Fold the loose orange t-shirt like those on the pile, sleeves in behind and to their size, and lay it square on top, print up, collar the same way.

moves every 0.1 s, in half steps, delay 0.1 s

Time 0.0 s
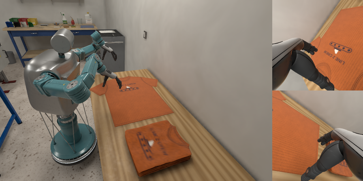C534 R466632455500600500600500499096t515488623i521606624m504606625e437595383 L447621553500600500400500501096t515512623i521394624m504394625e403613611

hold
R504498490500504500500
R508494473500510500500
R513490458500516500500
R517490448500522500500
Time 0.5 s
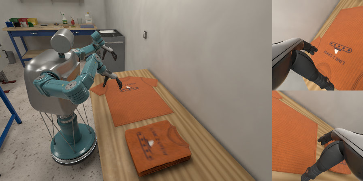C534 R467632451500600500600500494096t515488623i521606624m504606625e436595381 L447621553500600500400500501096t515512623i521394624m504394625e403613611

R519488442500524500500
R522486434500526500500
R524486428500530500500
R524486425500532500500e470488468
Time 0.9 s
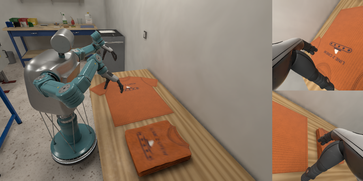C534 R471629438500600500597501476096t515488623i521606624m504606625e431595375 L447621553500600500400500501096t515512623i521394624m504394625e403613611

R525484423499532499500e464480471
R524482422499530499500e469484475
R524484425500530500500e475494477
R524486428500530500500
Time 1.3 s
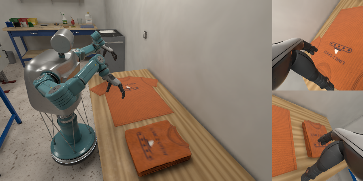C534 R476625422500600500589500455096t515488623i521606624m504606625e425593368 L447621553500600500400500501096t515512623i521394624m504394625e403613611

R523488432499528499500e482494487
R519488439499524499500e481488488
R517488448500522500500e485488492
R516490455500518500500
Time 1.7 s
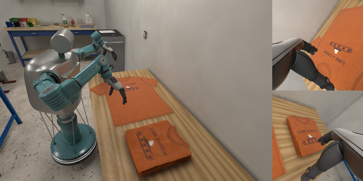C534 R481623408500600500578500438096t515488623i521606624m504606625e420591365 L447621553500600500400500501096t515512623i521394624m504394625e403613611

R509494468499512499500
hold
R501500499
hold
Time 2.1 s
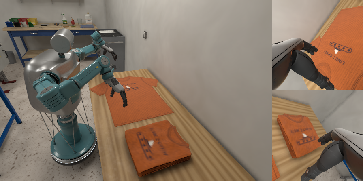C534 R482622403500600500574500432096t515488623i521606624m504606625e419591364 L447621553500600500400500501096t515512623i521394624m504394625e403613611

hold
B500499502
B497494511
B493485526
B489475542
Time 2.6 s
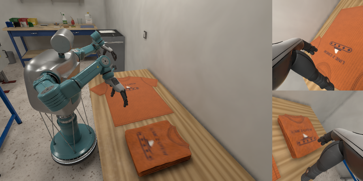C534 R483622404500600500575500433096t515488623i521606624m504606625e420591364 L446621554500600500400500499096t515512623i521394624m504394625e401613611

B486468555
B485464562
B485463563
B486466559
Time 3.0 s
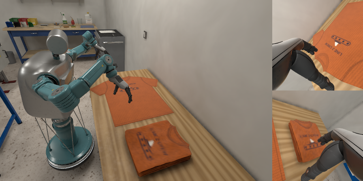C534 R488622412500600500584500446096t515488623i521606624m504606625e433591363 L427621554500600500401500483096t515512623i521394624m504394625e374613604

B488472550
B491479536
B495489520
hold
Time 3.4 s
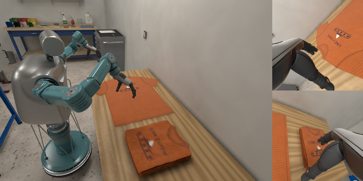C534 R492622421500600500592500460096t515488623i521606624m504606625e445591364 L410621552500600500405500468096t515512623i521394624m504394625e349613593

hold
hold
hold
hold
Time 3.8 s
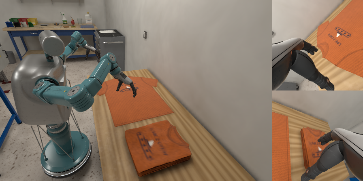C534 R492622423500600500592500461096t515488623i521606624m504606625e446591365 L409621553500600500406500467096t515512623i521394624m504394625e348613592

hold
hold
R501510501500496500500t500505501i500495501m500494500 L513508506t500495501i500505501m500506500e494498500
R503520503500490500500t500511501i500489501m500489500 L526516513t500489501i500511501m500511500e492498501
R506528502500486500500t500511501i500488501m500488500 L535522518t500489501i500512501m500512500e497504500
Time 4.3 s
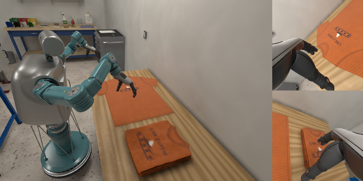C534 R492622423501600500592500462096t515489623i521604625m504605625e446591364 L410622553500600500406500467096t515511623i521396625m504395625e348613592

R507532504500486500500t500512500i500489500m500488500 L539526519t500488500i500512500m500512500
R507538504500484500500t500505500i500498500m500498500 L545532521t500497500i500500499m500501500
R507542504500480500500t500508500i500496500m500498500 L550538523t500491500i500505500m500503500
R507548504500478500500t500502500i500499500m500498500 L551542524t500497500i500502500m500502500
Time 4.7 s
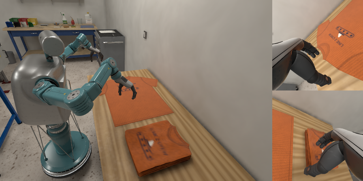C534 R494629423500600500596500472072t515503624i521590626m504591625e445595362 L418627557499600500406499467073t515497624i521410625m504409625e348615592

R507552504500478500500t500504500i500496500m500495500 L550546525t500495500i500506500m500505500
R509556505500476500500i500496500m500495500 L551552527m500505500
R507558504500474500500t500506500i500497500m500498500 L551556527t500492500i500505500m500503500
R507560504500472500500t501517499i500491500m500495500 L548560524t501482499i500511500m500506500
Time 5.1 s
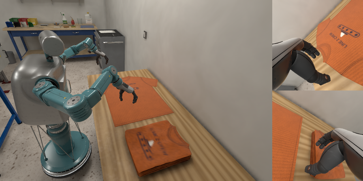C534 R496640424500600500599500488065t515507624i521587626m504588625e444601359 L429637562499600500405499467064t515492624i521414625m504412625e351620592

R507562504500472500500t500502500i500499500m500498500e491520484 L545562521t500501500i500499500m500501500
R504564504500472500500t500495500m500499500 L541564520i500496500
R504562504501474499500t499491500 L535564518t499510500
R504564501501474501500 L529564515
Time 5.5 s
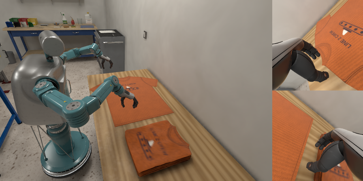C534 R497653425500600499600500509056t515513624i521584626m504585625e442606355 L439650567499600500406499467057t516488625i521416625m504415625e354626591

R506562500500474500500 L525564511
R503560500501480499500 L519564509
R501558501501488499500 L515562508
R501554501500494500500 L510560506
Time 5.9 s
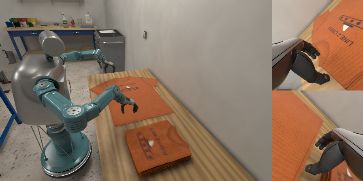C534 R498667426500600500596500527061t515509624i521585626m504585625e441611353 L444664570500600500405500467062t515492624i521415625m504415625e355631589

R501550501500494500500 L510558506
R500546500e503510505 L507554504
R501540499500496500500 L503548503
R500534500500496500500 L503542503
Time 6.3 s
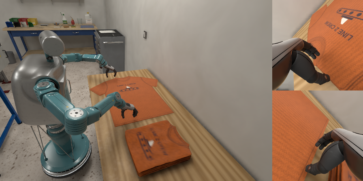C534 R498678426500600500595500531061t515509624i521585626m504585625e441614354 L447676571500600500405500467062t515492624i521415625m504415625e355635588

R500530500 L501534501500498500500
R500516500500498500500 L500520500
L500506500
R500500500
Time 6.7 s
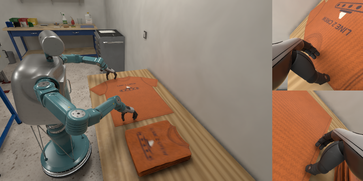C534 R498683426500600499594500533061t515509624i521585626m504585625e442616355 L447683571500600500406500467062t515492624i521415625m504415625e354638587

hold
hold
R500502500 L500500500
R500504500 L500502500
R500506500 L500506500
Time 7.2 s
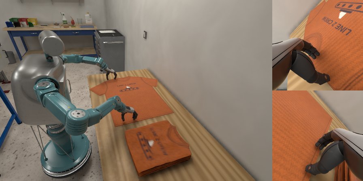C534 R498684426500600499594500533061t515509624i521585626m504585625e442616355 L447684571500600500406500467062t515492624i521415625m504415625e354638587

R500506500 L500506500
R500506500 L500506500
R500506500 L500506500
R500506500 L500506500
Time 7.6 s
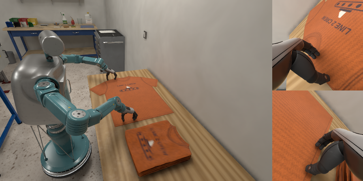C534 R498685426500600499594500533061t515509624i521585626m504585625e442617355 L447685571500600500406500466062t515492624i521415625m504415625e354638587

R500506500 L500506500
R500508500 L500506500
R500508500 L500506500
R500506500 L500506500
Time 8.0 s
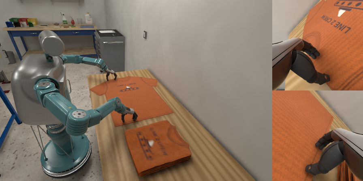C534 R498687426500600499594500533061t515509624i521585626m504585625e442617355 L447686571500600500406500466062t515492624i521415625m504415625e354639587

R500506500 L500508500
R500506500 L500506500
hold
Rm500501500
Ri500501500
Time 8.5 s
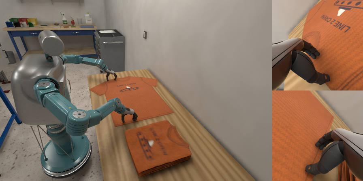C534 R498687426500600500594500533061t515508624i521585626m504585625e442618355 L447687571500600500406500467062t515492624i521415625m504415625e354639587

hold
L500504500
hold
R500506500 L500506500
Ri500501499
L500508500
Rt501500501
R500508500m500501501
Ri500500501
R499508499t501500500 Lt500499500
hold
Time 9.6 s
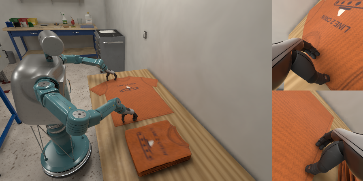C534 R498687426500600500594500533062t515508625i521586625m504585625e442618355 L447687571501600500406501466062t515492624i521415625m504415625e354639587

Rt501501500i500497500m500499500
Rt501505500i500495500m500497500 Lm500499501
Rt501506500i500494500
Rm500497500
Rt500504500m500497500 Lt501498500i501500500m500500501
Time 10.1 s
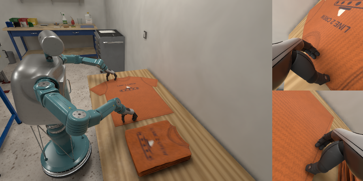C534 R498687426500600500594500533056t515510625i521581626m504583625e442618355 L447687571501600500406501466062t515492624i521415625m504415625e354639587

Rt501512499i500492499m500494499 Lt500494500i500505500m500505500
Rt501522497i500486498m500491499
R500506500t502529494i499481496m500488498 Lt500495500i500505500m500505500
Rt502526493i499483496m500488498 Lt500495500i500505500m500505500
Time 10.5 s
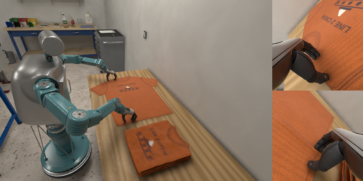C534 R498687426500600500594500533033t516525623i521571624m504576624e442618355 L447687571501600500406501467055t515489624i521418625m504418625e354639587

R501506499t501518494i500486497m500488498 Li500505500m500505500
Rt501510497i500490498m500490499 Lt500496500i500505500m500505500
R499504499t500508498i500490498m500492499 Lt500496500i500505500m500505500
R499506499t501510497i500489497m500493499 Lt500496500i500505500m500505500
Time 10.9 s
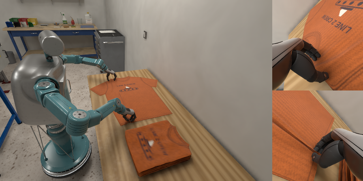C534 R498688426500600500594500533003t517542619i521559623m504562623e442618355 L447687571501600500406501467047t515485624i521423625m504423625e354639587

Rt501512496i500488496m500493499 Lt500496500i500505500m500505500
R500508500t501513495i499487496m500493499 Lt500496500i500505500m500505500
Rt501514494i499486495m501493498 Lt500495500i500505500m500505500
Rt501515494i499485495m501493498 Li500505500m500505500
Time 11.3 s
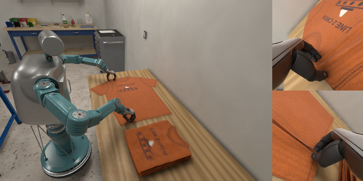C534 R498688426501600500594499533001t517542620i520557624m504559623e442618355 L447687571501600500406501467039t515482624i521428625m504429625e354639587

Rm501493498 Lt500495500i500505500m500505500
Rt501517493i500485494m500493498 Lt500495500i500506500m500505500
R499508499i500484494m500492498 Lt500495500i500506500m500505500
Rm500492497 Lt500495500i500506500m500505500
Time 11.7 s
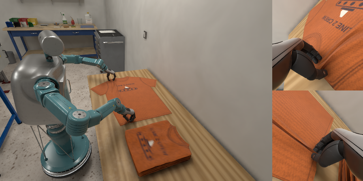C534 R498688426501600500594499533000t518542621i521557624m504557624e442618355 L447687571501600500406500467029t516478625i521433626m504434625e354639587

Rt500518492 Lt500494500i500506500m500505500
Rt500519492i498484493m500492496 Lt499494500i500506500m500505500
Lt499494500i500507500m500505500
R499508499t500520492i498483493 Lt499494500i500507500m500505500
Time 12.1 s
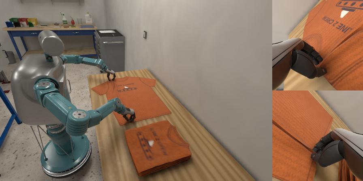C534 R498687426501600500594499533000t518541621i522556625m504556624e442618355 L447687571501600500406501467018t516472625i521439626m504440626e354639587

Rm501492497 Lt500494500i500508500m500505500
Lt500493500i500508499m500506500
Ri498482492m501491496 Lt500493499i500510497m500506499
Rt500521490 Lt500492499m500506499
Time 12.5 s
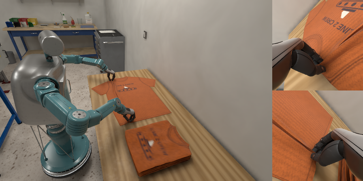C534 R498687426501600500594499533000t518541622i522556625m504556625e442618355 L447687571501600500406501467006t515467625i521447626m504446626e354639587

R497508500 L499508501t500497499m500506500
Rm500491496 Li499500500m500506500
Lt500488497i499505499m500503498
Lt501476492i498512495m500505496
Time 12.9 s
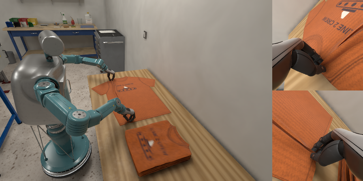C534 R498687426501600500594499533000t519541622i524556625m505556625e442618355 L447687571500600500406500467003t516468625i521449626m504450626e354639587

Rm500491496 Lt503467486i498519491m501508494
L499508501t503467485i498519490m501510494
hold
L499508501t503467486
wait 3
L499510501
hold
L499508501
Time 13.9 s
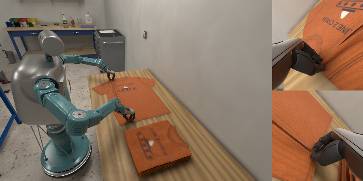C534 R498687426501600500594499533000t519541622i525556625m504555624e442618355 L447687571500600500406500467001t515465625i521450625m503449625e354639587

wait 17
R500498500 L500500503
R500486500 L500488503
R501476499501500501500m501492496 L500476503
R501466499 L500466503
R504460498 L503460503
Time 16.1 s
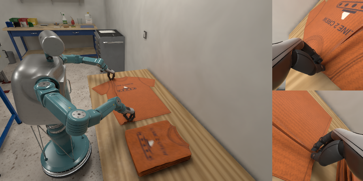C534 R498685426500600500594500533000t518542622i525555625m504552623e442617354 L447685571500600500406500467001t515465625i521449625m503449625e354638587

R507458501 L504458504
R507454501 L507454504
R507452501 L507452504
R509448502 L509450505
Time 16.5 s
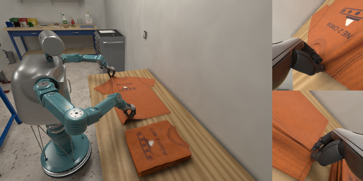C534 R499676426500600500594500533000t519542622i525555625m505552623e441614354 L448676572500600500406500466001t515465625i521449625m503449625e356636588

R511448502 L512448505
R516444503 L516444506
R519442506e508476509 L519442506
R523442510e511470515 L523442507500502500500
